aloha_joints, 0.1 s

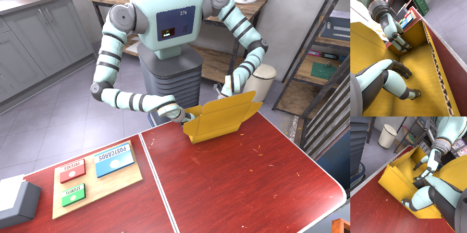R joints 43 43 -42 100 92 -76 -14, 463 -114 28, 0 -5 -100, 15 99 -5, 4, tips 13 32 103, 18 48 104, 4 49 104. L joints 56 37 -62 96 -138 57 163, 477 14 15, 0 0 -100, -39 92 0, 40, tips 13 -13 105, 18 -66 105, 4 -66 105. Torso joints 185. Base. Camera 875 -333 636, -62 24 -75, 41 91 -5
[0.981, 0.645, -1.086, 1.678, -2.417, 0.992, 2.846, 0.50, 0.013, -0.013, 0.105, 0.018, -0.066, 0.105, 0.004, -0.066, 0.105, 0.751, 0.755, -0.736, 1.750, 1.613, -1.333, -0.241, 0.05, 0.013, 0.032, 0.103, 0.018, 0.048, 0.104, 0.004, 0.049, 0.104, 0.185, 0.000, 0.000, 0.000]

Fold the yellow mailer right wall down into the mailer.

[0.972, 0.642, -1.088, 1.667, -2.413, 0.980, 2.839, 0.48, 0.013, -0.016, 0.105, 0.018, -0.065, 0.105, 0.004, -0.067, 0.105, 0.756, 0.755, -0.735, 1.752, 1.616, -1.335, -0.236, 0.00, 0.017, 0.060, 0.088, 0.017, 0.031, 0.097, 0.004, 0.039, 0.100, 0.185, 0.000, 0.000, 0.000]
